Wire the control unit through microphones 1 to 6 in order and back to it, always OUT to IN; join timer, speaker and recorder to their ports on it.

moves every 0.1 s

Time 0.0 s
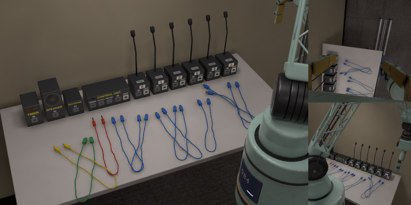C541 R652744648500600500537500407176e633568575

R500500500500500500460
R495500498500502500460
R488500496500505500460
R477499493500509500460
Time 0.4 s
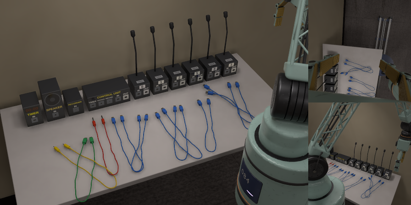C541 R649744647500600500533500406152e632567575

R466499491500513500460
R455499488500518500460
R446500485500521500460
R442499483500523501460
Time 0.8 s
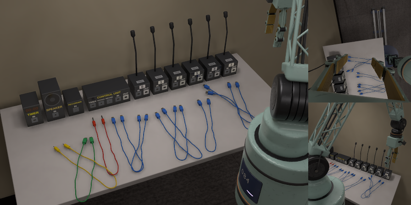C541 R630743642501600501506500400094e622564572

R440499482500524501460
R439499482499524502460
R439499483499524502460
R440499483499524502465
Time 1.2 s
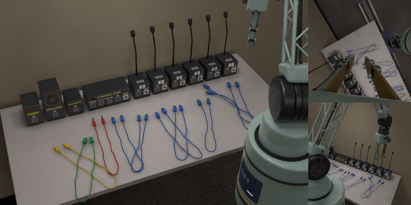C541 R605743634502600501471501404036e608561567

R440499482500524502500
R439500483500523503500
R439499482499523503500
R439500482499524503500
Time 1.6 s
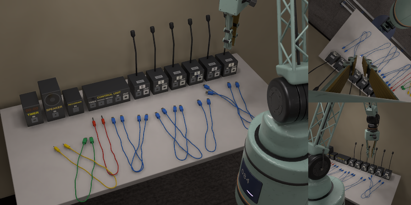C541 R580743627502600501441502419023e595560563

R439500483499524503500
R440499482499524503500
R440499483499524503500
R444499484499522503500
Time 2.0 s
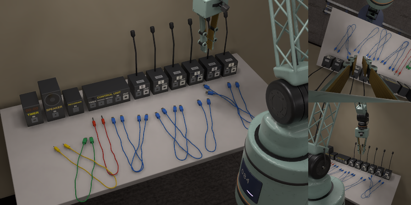C541 R555742620502600501417502445023e582560559

R451500486499519503500
R463500489499515503500
R473500493499511503500
R484500496499506502500
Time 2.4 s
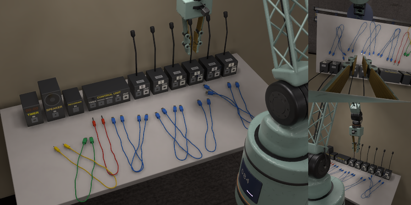C541 R541742616502600501407502462023e573561557

hold
hold
hold
hold
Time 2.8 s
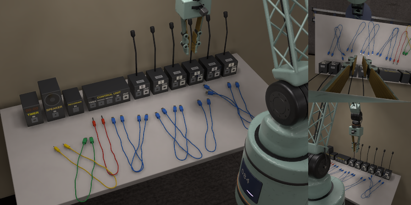C541 R540742616501600500407500463023e573561557

hold
hold
hold
R500503500e501503499
R500509500e501508499
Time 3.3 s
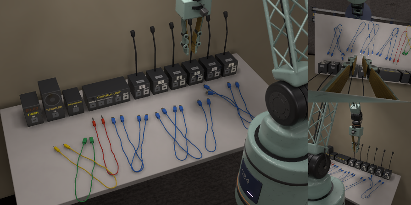C541 R540743616500600500407500463023e573561557

R500515500e500515500
R499520500e500519500
R500525500e499523501
R500529500e498525504
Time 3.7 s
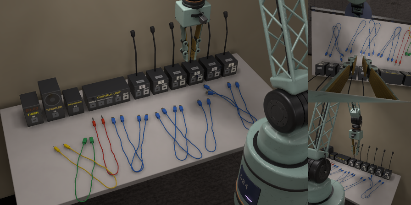C541 R540752616500600500407500463023e573569557

R500526500e499524503
R500522500e500521500
R500519500e502520498
R500521500e501521498
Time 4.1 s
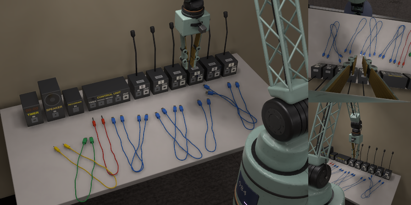C541 R540762616500600500407500463023e572579558

R500522500e501522499
R500522500e501522499
R500524500e500523500
R500523500e500522500
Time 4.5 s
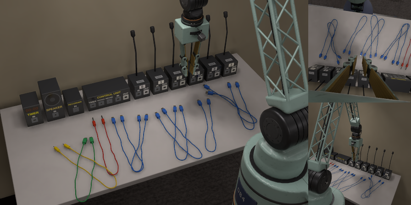C541 R540772616500600500407500463023e572588558

R500522500e500522500
R500520500e501521499
R500521500e501521499
R500522500e500522500
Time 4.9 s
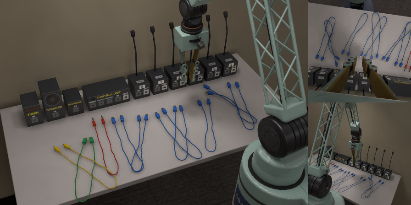C541 R540781616500600500407500463023e572597558

R500522500e500521499
R500521500e501521499
R500518500e502520496
R500513500e503516495
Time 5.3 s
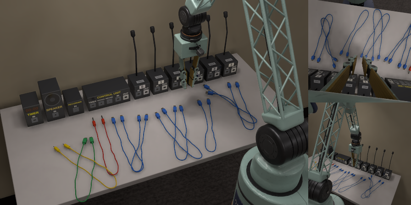C541 R540789616500600500407500463023e572606557

R500507500
hold
hold
hold
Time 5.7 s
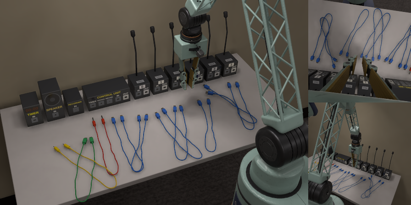C541 R540790616500600500407500463023e573608557

hold
hold
R500500500 B504500500
B515500500
B530500500
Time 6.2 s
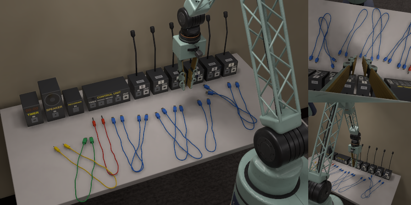C541 R537790615500600500407500463023e571608556

B544500500
B553501500
B557501500
B556500500
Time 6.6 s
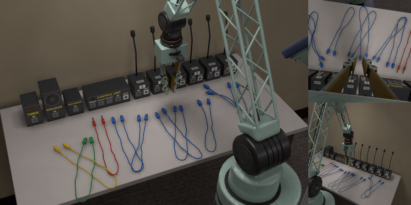C541 R517790606500600500407500463023e552608548

B550500499
B540500499
B526500500
R500501501500500501500 B511500500
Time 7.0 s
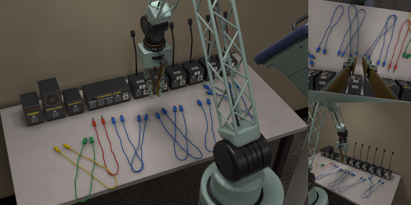C541 R502790600501600500407501463023e536608542

R501500500
hold
hold
hold
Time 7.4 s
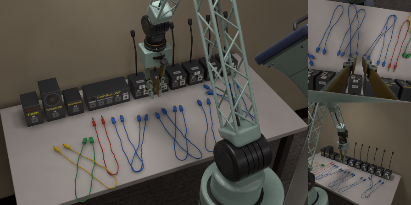C541 R503790601500600500407500463023e536608542

R500500500
hold
hold
R494507501500502500500
R488514503500505500500
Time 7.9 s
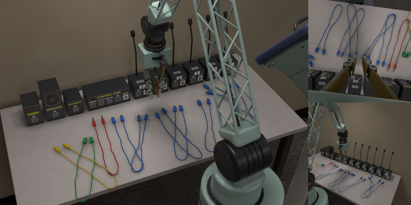C541 R502791601500600500406500465023e535609542

R478526505500509500500
R472532507500512500500
R467538508500513500500
R469536507500513500500
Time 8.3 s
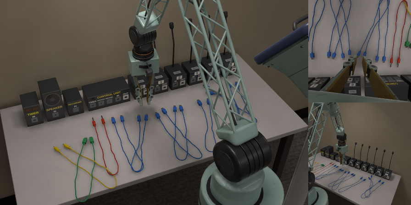C541 R490805604501600499402501481023e524618552

R476528505501510501500
R483519504501507502500
R491509502501504502500
R497503501
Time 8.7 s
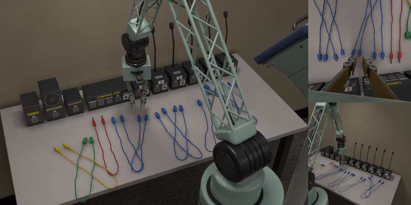C541 R484812605501600499400501490023e516624558

hold
hold
hold
hold
hold
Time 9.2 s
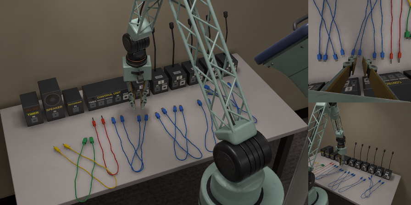C541 R484812605500600500400500490023e516624558

R500500492
R501500483
R501502470
R502506464500499500500
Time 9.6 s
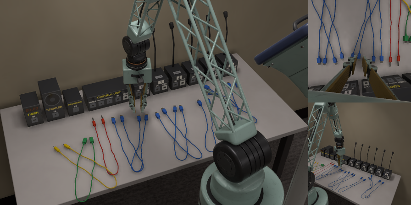C541 R484812599500600500400500490023e515623555

R501518471500499500500
R501528485
R501529495
R501520498
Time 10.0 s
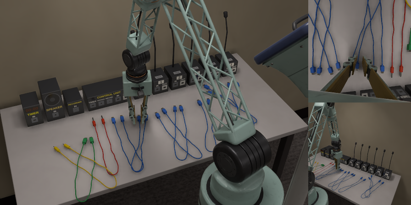C541 R485822591500600500401500489023e510627557

R501512501
R501509502
R502505504
R502502507
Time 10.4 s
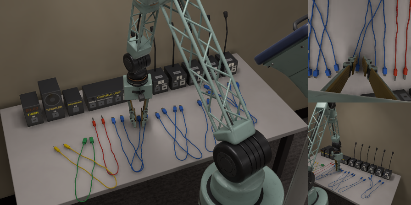C541 R485826591500600500401500489023e508630560

R502500510
R501501510
hold
R499501502
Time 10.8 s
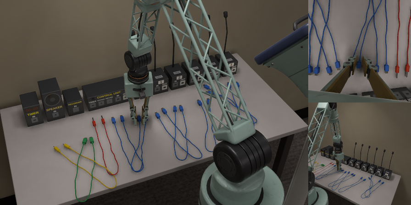C541 R486826595500600499401500490023e510630562

hold
hold
R500500500500500500490
R500500500500500500477
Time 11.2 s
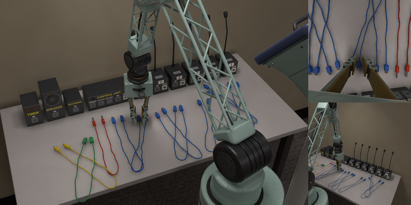C541 R485826595500600500401500489023e509630562

hold
hold
hold
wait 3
R500500500500500500512
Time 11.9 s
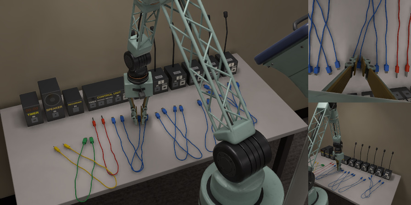C541 R485826595500600500401500489014e509630562

hold
hold
hold
hold
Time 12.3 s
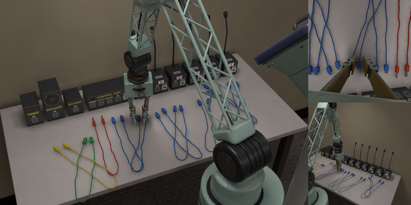C541 R485826595500600500401500489026e509630562

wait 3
R500493499
R500484498
R500471498
R500466501500500500497
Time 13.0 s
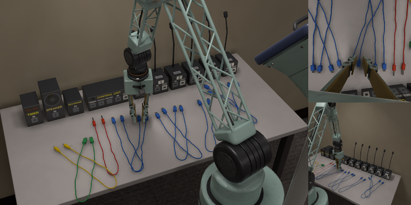C541 R485820594500600500401500489026e512626558

R499472513
R497485526
R497497529
R498500522
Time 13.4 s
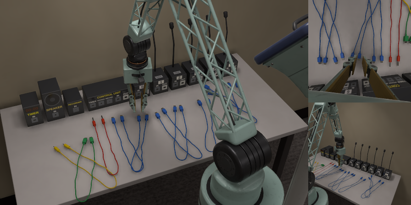C541 R485811602500600500401500489023e517623556

R499501512
hold
hold
hold
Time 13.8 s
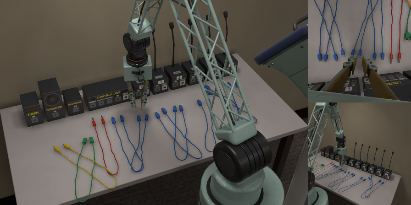C541 R484812605500600500401500489023e517624558

hold
R500500500
hold
hold
R501500493
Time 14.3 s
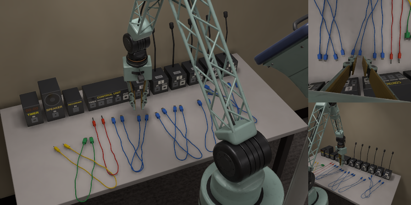C541 R484812605500600500401500489023e517624558

R501500486
R502502476
R503506471
R503519475
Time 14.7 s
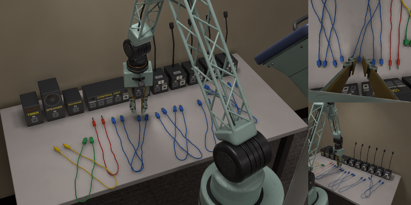C541 R485813595500600501401500489023e516622554

R502530486
R500533497
R500523501
R500512507
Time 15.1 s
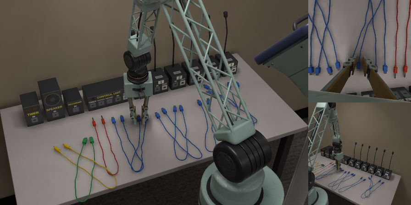C541 R485825593500600500401500489023e510629560

R500505510
hold
R499499503
hold
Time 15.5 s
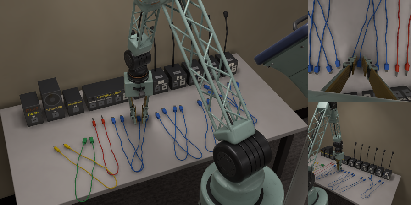C541 R485825596500600500401500489023e510630562

hold
R499500504
R499500507
R499501506
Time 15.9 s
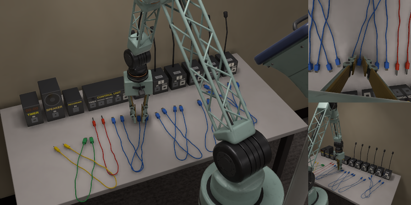C541 R485825598500600500401500489023e510630563

hold
hold
hold
R500500500500500500477
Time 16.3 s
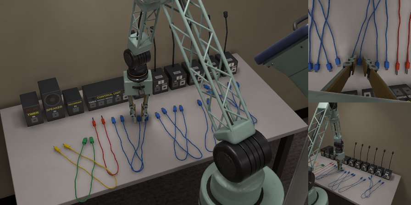C541 R485825598500600500401500489023e510631563

hold
hold
hold
hold
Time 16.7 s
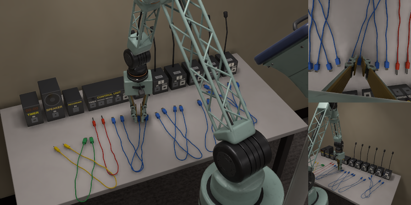C541 R485825598500600500401500489014e510631563

hold
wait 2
R500500500500500500512
hold
hold
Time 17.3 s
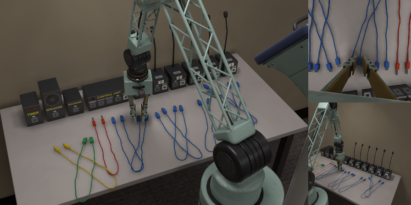C541 R485825598500600500401500489027e510631563

hold
hold
hold
R500500500500500500473
hold
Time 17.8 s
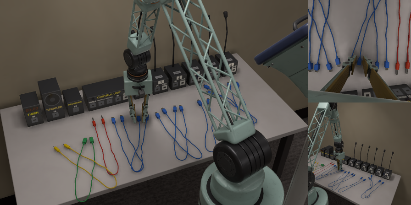C541 R485825598500600500401500489026e510631563

hold
hold
hold
hold
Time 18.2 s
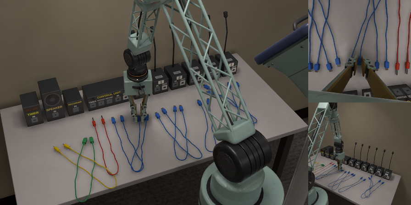C541 R485825598500600500401500489014e510631563

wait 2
R500494500
R499487502500499500500
R495481509500495500500
R489482520500491500500
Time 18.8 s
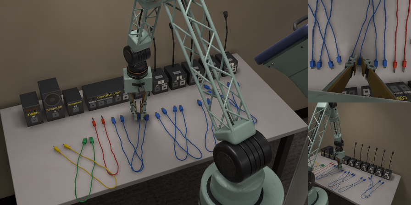C541 R484821599500600501401500486014e512628560

R482489531499488500500
R478497539500487500500
R478503539500488500500
R481503535501489501500
